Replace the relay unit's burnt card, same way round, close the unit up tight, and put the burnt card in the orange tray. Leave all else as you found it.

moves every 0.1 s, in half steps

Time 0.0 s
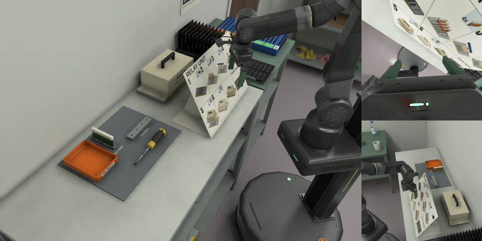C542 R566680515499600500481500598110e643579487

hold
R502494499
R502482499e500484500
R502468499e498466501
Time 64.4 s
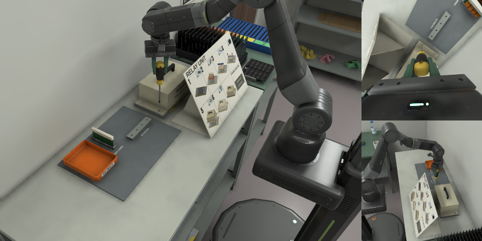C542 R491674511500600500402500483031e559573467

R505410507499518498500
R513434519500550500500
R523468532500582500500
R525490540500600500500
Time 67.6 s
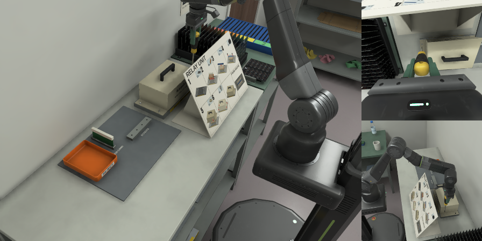C542 R527677573500600500449500414031e570581499

R500544496
R502520495
R501504497
hold
hold
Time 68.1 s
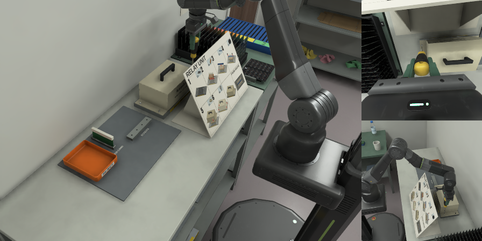C542 R527681573500600500450500414031e569582500

hold
hold
hold
R500498496
hold
hold
R501496497
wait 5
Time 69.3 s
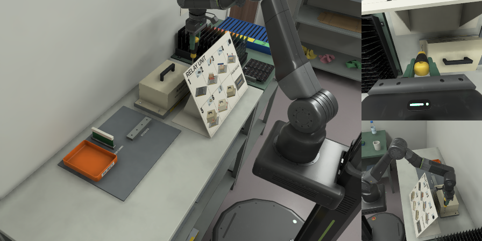C542 R527681572500600500450500414031e569582500

R501512497
R503524497
R503524497
R501516497
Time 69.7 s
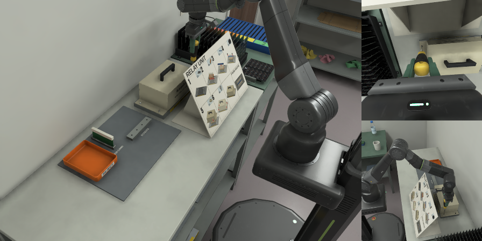C542 R527685572500600500450500414031e568583501

R501510497
R501510497
R501508497
R501508497
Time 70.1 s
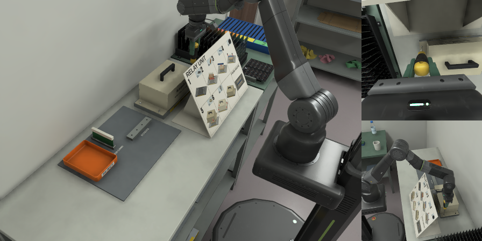C542 R527688572500600500450500414031e567584502

R501504497
hold
hold
R502502499498456501500
R502502499498410501500
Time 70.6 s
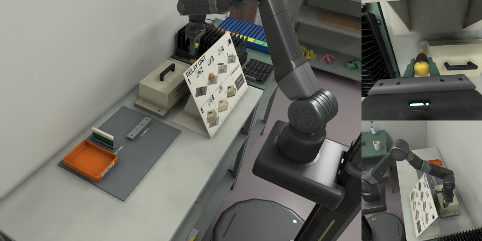C542 R527688572500600500453500412031e567584502

R502502499500392500500
R499502498500390500500
R500502500500388500500
R500502500500388500500
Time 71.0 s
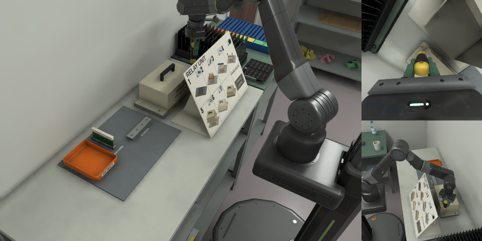C542 R527688573500600500539500408031e567585502

R500502500498388501500
R500502500500388500500
R499502498500390500500
R499502498500390500500
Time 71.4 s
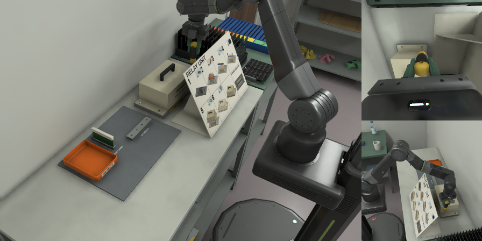C542 R527688573500600500594500466031e567585503

R499502498500388500500
R499502498500388500500
R499502496500388500500
R499502496500388500500
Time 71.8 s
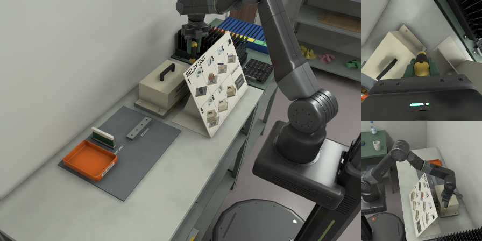C542 R526688573500600500589500545031e566585503

R499502496500388500500
R500502496500390500500
R500502496501390502500
R500502496501388502500
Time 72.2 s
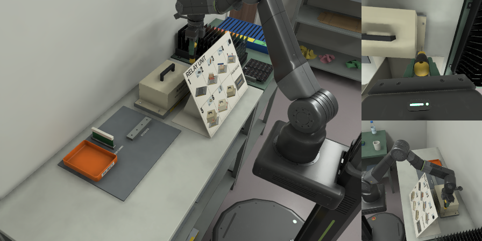C542 R526688573500600500538500593031e566585502

R500502496500388500500
R500502496500388500500
R502502495501388502500
R502502495501388502500
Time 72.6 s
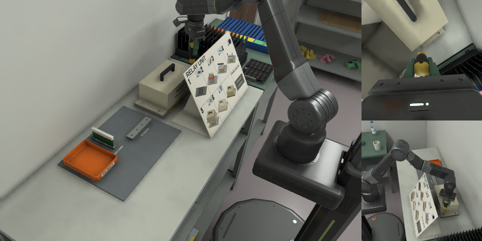C542 R526688572500600500448500586031e567585502

R503502497500390500500
R501502497500390500500
R503502497500388500500
R503502497501388502500
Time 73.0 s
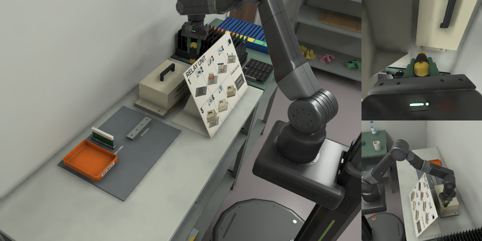C542 R526688572500600500405500531031e567585502

R504502499501388502500
R502502499500396500500
R502502499500434500500
R501502497
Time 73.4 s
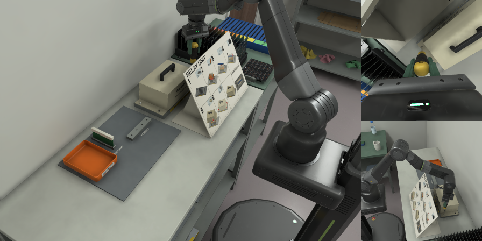C542 R527688572500600500411500455031e567585502

hold
hold
R501496497500506500500
R501490497500520500500
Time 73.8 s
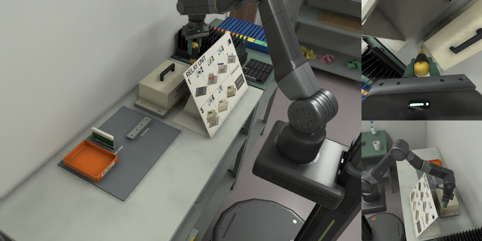C542 R527688572500600500411500455031e567584502

R501490497500554500500
R499494496500586500500
R499498496502602499500
R499498496502604499500
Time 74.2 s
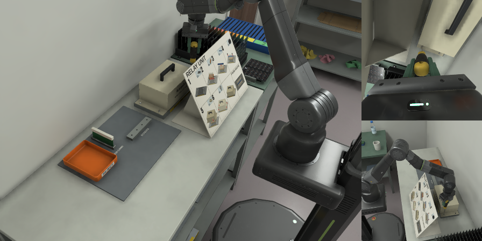C542 R526687572500600500400500509031e567584502

R499496498500604500500
R497496499500606500500
R497498499502606499500
R499500498502604499500
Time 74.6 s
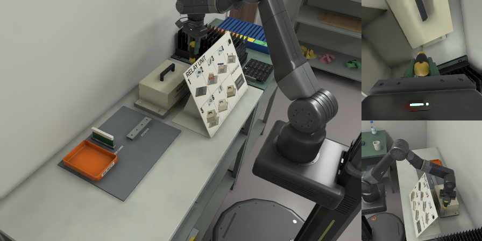C542 R526687572500600500443500582031e567584502

R500498500500604500500
R500498500500606500500
R500498500500606500500
R502498499500606500500
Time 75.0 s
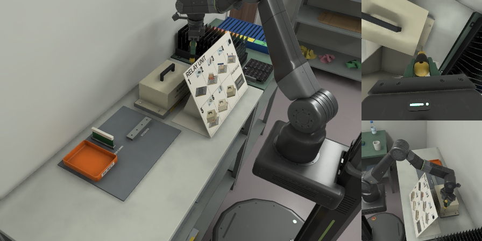C542 R526687573500600500518500598031e567585502

R502498499500606500500
R502498499500604500500
R502498499500604500500
R504498499500606500500
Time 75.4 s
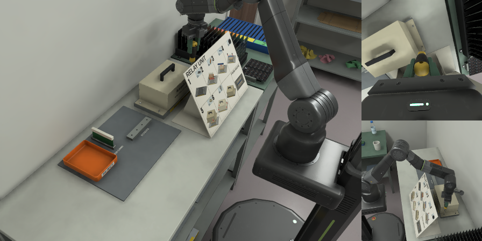C542 R526687573500600500576500565031e567585502

R504498499500606500500
R504498499500606500500
R504498499500606500500
R503498497500604500500
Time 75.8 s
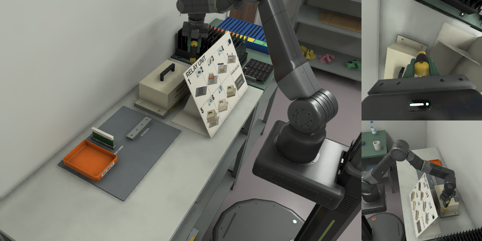C542 R526687573500600500600500491031e567585502

R503496497500604500500
R503496497502606499500
R503498497501606497500
R503498497500598500500
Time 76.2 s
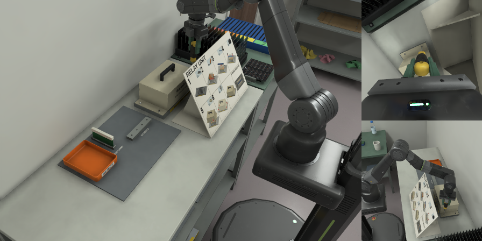C542 R527687573500600500565500424031e567584502

R501502497500562500500
R501504497
R501504497
R501504497500500500500
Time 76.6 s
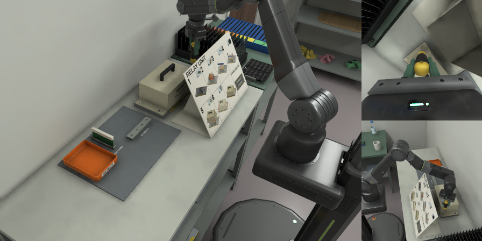C542 R527688573500600500541500409031e567585502

hold
hold
R499502498500456500500
R499502498500412500500
